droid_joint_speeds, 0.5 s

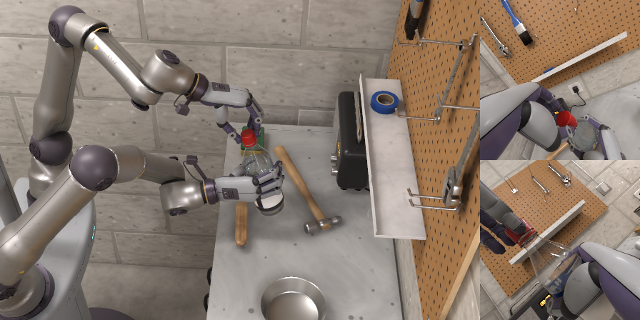R joints -39 50 104 25 -70 46, 625 112 167, 66 75 -2, 73 -63 28, 37, tips 18 18 136, 24 73 136, 5 69 136, -14 76 133. L joints -35 14 103 -73 47 88, 560 101 278, 33 -8 -94, -92 -25 -30, 21, tips 26 -33 136, 25 -76 139, 6 -64 136, -13 -66 134. Camera 643 -985 1313, -6 69 -72, 100 9 0

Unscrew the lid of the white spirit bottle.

[0.00, 0.00, 0.00, 0.00, 0.00, 0.00, 0.79, -0.006, -0.001, 0.000, 0.000, 0.000, 0.000, 0.000, 0.003, 0.001, 0.000, 0.000, 0.000, -0.20, 0.58, -0.96, 0.47, 1.33, 1.04, 0.97, -0.007, -0.028, -0.024, -0.001, 0.031, -0.021, 0.000, 0.000, 0.000, 0.000, 0.000, 0.000]
